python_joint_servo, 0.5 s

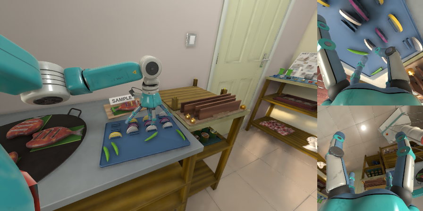R joints 89 101 -56 123 122 -104 -42, 301 -379 424, 0 0 -100, 0 100 0, 126, tips 0 -73 123, 72 0 123, 0 72 123, -72 0 123. L joints 28 45 -28 98 -127 100 91, 436 342 58, 0 0 -100, 53 85 0, 18, tips 0 15 123, 96 0 108, 0 -16 123, -90 0 114. Torso joints 530. Base. Head 40 27. Camera 146 59 334, 68 57 -45, 64 -77 0
right.servo_j([1.545, 1.771, -0.976, 2.149, 2.124, -1.821, -0.734])
right.gripper.move(0.126)
right.move_thumb(0.000, -0.073, 0.123)
right.move_index(0.072, 0.000, 0.123)
right.move_middle(0.000, 0.072, 0.123)
right.move_ring(-0.072, 0.000, 0.123)
left.servo_j([0.486, 0.789, -0.484, 1.705, -2.218, 1.740, 1.592])
left.gripper.move(0.018)
left.move_thumb(0.000, 0.015, 0.123)
left.move_index(0.096, 0.000, 0.108)
left.move_middle(0.000, -0.016, 0.123)
left.move_ring(-0.090, 0.000, 0.114)
torso.move(0.530)
base.move(0.000, 0.000, 0.000)
head.move(0.698, 0.471)

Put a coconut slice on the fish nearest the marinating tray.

left.servo_j([0.478, 0.780, -0.500, 1.674, -2.233, 1.706, 1.568])
left.gripper.move(0.011)
left.move_thumb(0.000, 0.011, 0.123)
left.move_middle(0.000, -0.012, 0.123)
left.move_ring(-0.096, 0.000, 0.109)
